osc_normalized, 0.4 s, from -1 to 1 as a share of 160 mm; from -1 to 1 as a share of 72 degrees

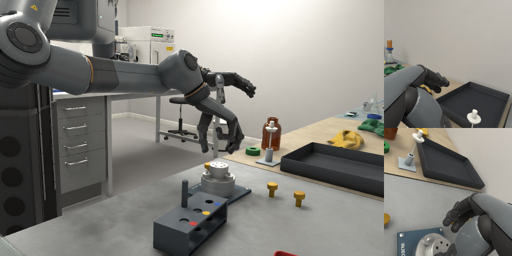R 441 -176 118, 0 1 -100, 99 13 0, 46, tips 17 15 124, 26 78 124, 6 78 125, -13 40 66. L 541 152 216, 43 -64 -64, -90 -29 -32, 96, tips 17 13 122, 29 -106 123, 6 -107 125, -18 -107 121. Base. Camera 342 -971 337, 4 98 -21, 100 -3 4

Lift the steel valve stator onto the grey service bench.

[0.010, -0.071, -0.003, 0.003, 0.002, -0.086, 0.03, 0.000, 0.000, 0.000, 0.000, 0.000, 0.000, 0.000, 0.000, 0.000, 0.000, 0.000, 0.000, 0.000, 0.000, 0.000, 0.000, 0.000, 0.000, -1.00, 0.000, 0.000, 0.000, 0.000, 0.000, 0.000, 0.000, 0.000, 0.000, 0.000, 0.000, 0.000, 0.000, 0.000, 0.000]
